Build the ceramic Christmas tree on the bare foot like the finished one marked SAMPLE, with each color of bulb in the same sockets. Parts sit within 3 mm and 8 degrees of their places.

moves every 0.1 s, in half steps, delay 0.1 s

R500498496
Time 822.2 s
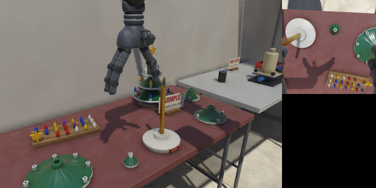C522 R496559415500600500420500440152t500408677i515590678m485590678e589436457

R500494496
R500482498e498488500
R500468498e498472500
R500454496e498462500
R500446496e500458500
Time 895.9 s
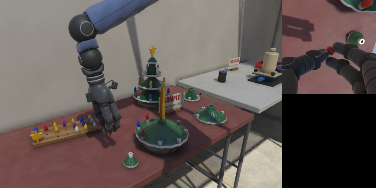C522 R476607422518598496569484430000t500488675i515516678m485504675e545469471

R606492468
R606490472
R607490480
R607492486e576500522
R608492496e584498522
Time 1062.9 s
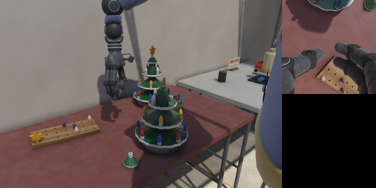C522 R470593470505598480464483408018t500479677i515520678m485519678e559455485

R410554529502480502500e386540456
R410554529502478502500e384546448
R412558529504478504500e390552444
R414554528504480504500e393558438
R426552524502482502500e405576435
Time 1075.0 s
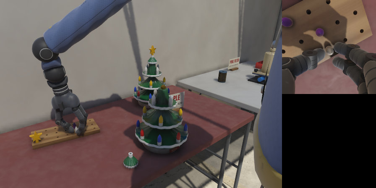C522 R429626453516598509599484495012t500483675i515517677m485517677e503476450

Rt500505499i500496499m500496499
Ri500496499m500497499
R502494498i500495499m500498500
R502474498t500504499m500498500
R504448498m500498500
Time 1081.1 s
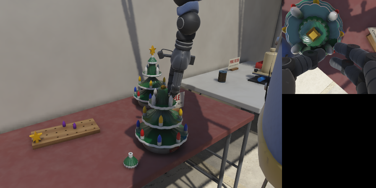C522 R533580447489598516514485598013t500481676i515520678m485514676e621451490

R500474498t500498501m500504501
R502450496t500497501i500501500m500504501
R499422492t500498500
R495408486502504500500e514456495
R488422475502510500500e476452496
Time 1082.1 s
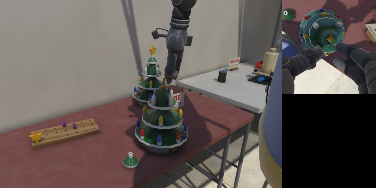C522 R526564434494598518533485593020t500478677i515521678m485520678e592438490

R455560429500532500500
R451562433500532498500
R443564440498532498500e373546469
R438564444498532500500e385546464
R434564449498530500500
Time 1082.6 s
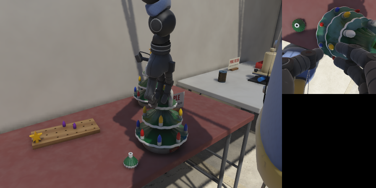C522 R512581418501598519558484580020t500478677i515521678m485520678e552448482

R434566455500530500500
R439574460500528500500
R445578466498524500500
R460584475498516500500e462568479
R473584482500512502500e470564480
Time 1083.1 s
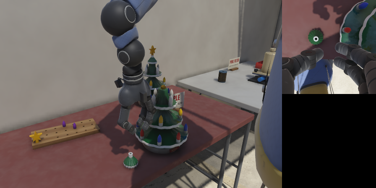C522 R496601408507598518576483563020t500478677i515521678m485520678e531464473

R485570489
R494548494500502502500
R500522496
R500504498
hold
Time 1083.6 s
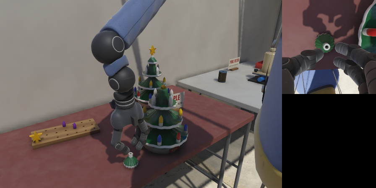C522 R493615406508598518579483560020t500478677i515521678m485520678e528473471

R502498498
hold
R502510498
R500524498
R502532498
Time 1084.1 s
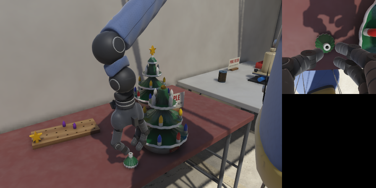C522 R493616406508598518578483560020t500478677i515521678m485520678e528474471

R500532498
R502526498500502502500
R502516496
R500504498
hold
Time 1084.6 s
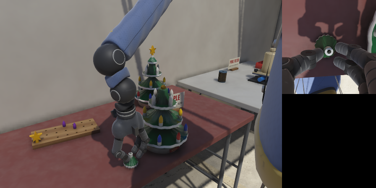C522 R493624406507598517579484559020t500478677i515521678m485520678e529480470

Rt500503500i500496500m500496500
Rt500505500i500495500m500495500
Ri500495500m500494500
Rt500505500i500494500m500494500
Rt500500499i500499500m500494500
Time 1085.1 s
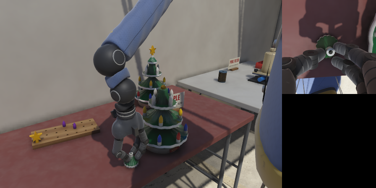C522 R493624406507598517579484559011t500482677i515517679m485514678e529480470

Rt500499500m500494500
Rm500494500
Rt500504499i500495499m500498499
Rt500508498i500493498m500497498
Rt500511496i500490497m500496497
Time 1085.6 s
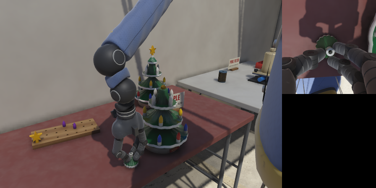C522 R493624406507598517579484559006t500483676i515515679m485508677e529480470

hold
R502490498i500490496m500497498
R502480498i500489496
R500464496m500499500
R500452496
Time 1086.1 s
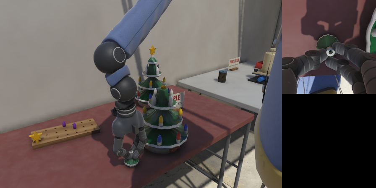C522 R493620406507598517579484559000t500486675i515515679m485504675e529477471

R500458498e500468504
R502472498
R500484498
R500492498
hold
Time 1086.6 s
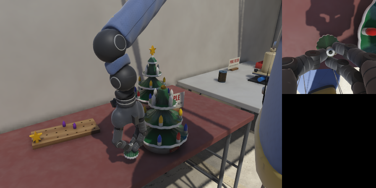C522 R493614406507598517579484559000t500486675i515515679m485504675e529472471

hold
R500482498
R502462498
R508436503
R521420510
R536412521498502498500
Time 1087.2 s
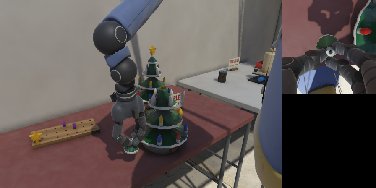C522 R494607407507598517579484559000t500486675i515515679m485504675e530467472

R546412531498504498500e573436539
R553414538498504500500e585434540
R555416538498504500500e595440539
R555416538498504498500e599440537
R557420538498504498500e605444532
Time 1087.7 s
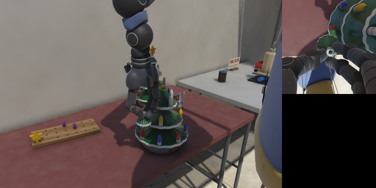C522 R507583416506599515581486557000t500486675i515515678m485503675e555447483

R555416542498504498500
R553418542498504498500
R546416547498504498500
R538418553500504498500e609454510
R522432553500504498500e588440501
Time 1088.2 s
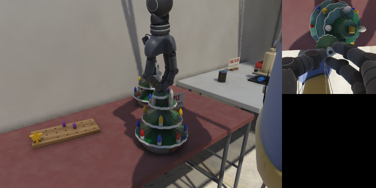C522 R521561428507599512583488554000t500486675i515515678m485503675e585433488

R508448550500504498500e564450495
R499476540e546478501
R498502530500502498500e528504504
R497520518e515518507
R499524508e504520506
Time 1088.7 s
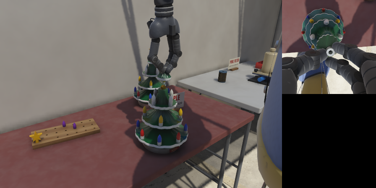C522 R523554439508599511584487552000t500486675i515515678m485503675e594427488

R502516500e504514504
R502504496
hold
R500496496
hold
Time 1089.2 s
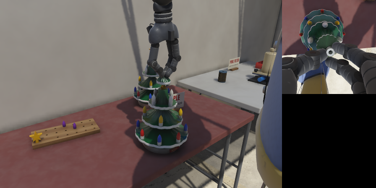C522 R523558440508599511584487552000t500486675i515515678m485503675e594429488

hold
R500500496t500506499i500489496
R500502496
R500506496
R500510496t500508497i500488496m500499500
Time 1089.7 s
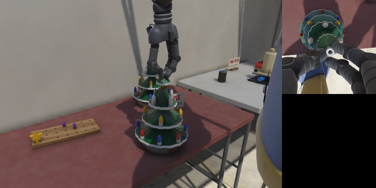C522 R523559440508599511584487552001t500486677i515514678m485503675e593430488

R500514496
R502514498
R502512498
R500510496
R500506496
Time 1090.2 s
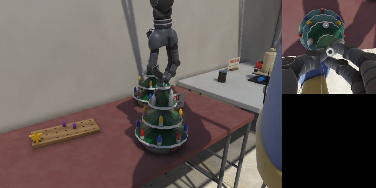C522 R523563440508599511584487552000t500486676i515514679m485503675e592432489

R500502496
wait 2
Rt500504499i500494498
Rt500499500i500499500
Rt500498500i500501500m500502500
Rt500497500i500502500m500503500
Rt500496500i500504499m500505500
Rt500492500i500507499m500513501
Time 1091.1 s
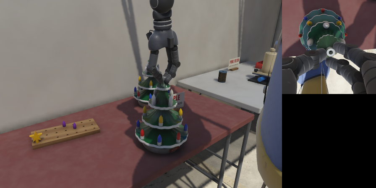C522 R523564440508599511584487552005t500484676i515518679m485505675e592433489

Rt500491500i500505499m500513502
Rt500496500i500502499m500511502
Rm500506502
Ri500499500m500504501
R502484498
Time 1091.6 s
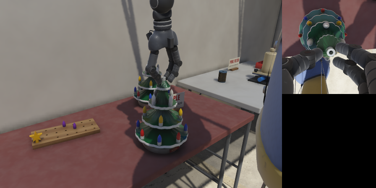C522 R523564440508599511584487552021t500477676i515521678m485519678e592433489

R502462496
R496444496500502500500t500499500i500501500m500502500e518470495
R486442495500506500500e508466493
R464460495500512500500e481478493
R435494495498522500500e449494494
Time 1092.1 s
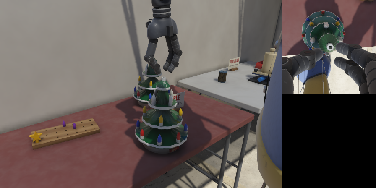C522 R519553440508599511587488549023t500476676i515522678m485522678e592426487

R415522494498530502500
R403536495498536502500
R401542493498538502500
R403542491498536504500
R403542491498536504500e421534486
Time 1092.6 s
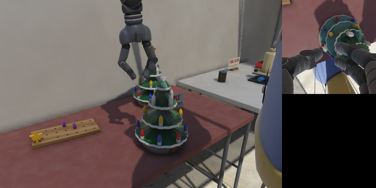C522 R495562439510599506597489520023t500476676i515522678m485522678e568431485

R401542493498538506500e425534484
R401544493500538506500
R401544491500536506500
R401544491500536504500
R401542493500538504500
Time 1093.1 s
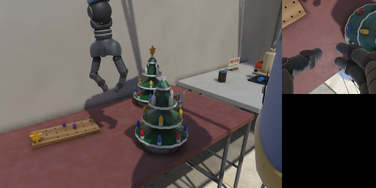C522 R468574438509600502599491486023t500476676i515522678m485522678e547441479

R401544493500538506500
R401544493500536506500e434548471
R403544493500536506500e433546467
R401542493502538506500e433548463
R401542493502538506500e433554459
